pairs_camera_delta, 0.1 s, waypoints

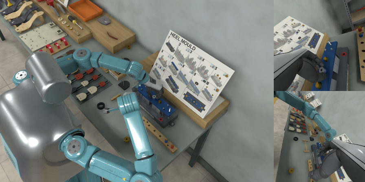R -35 85 1069, 0 63 78, 7 -77 63, 67, tips 15 6 125, 24 89 126, 6 88 125. L 96 28 1348, 1 63 78, -100 2 0, 19, tips 14 -28 125, 24 -62 126, 6 -62 126. Base. Camera 1176, -1 -63 -78

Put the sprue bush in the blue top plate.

R: position x=+0 y=+0 z=+0 grip=-4 thumb thumb_x=+0 thumb_y=+1 thumb_z=+0 index index_x=+0 index_y=-1 index_z=+0 middle middle_x=+0 middle_y=-1 middle_z=+0 | L: position x=+0 y=+0 z=+0 rotation rx=-0.5 ry=-0.4 rz=+0.3 grip=+3 thumb thumb_x=+0 thumb_y=+1 thumb_z=+0 index index_x=+0 index_y=-2 index_z=+0 middle middle_x=+0 middle_y=-3 middle_z=+0 | base forward=+0 left=+1 turn_left=+0.0
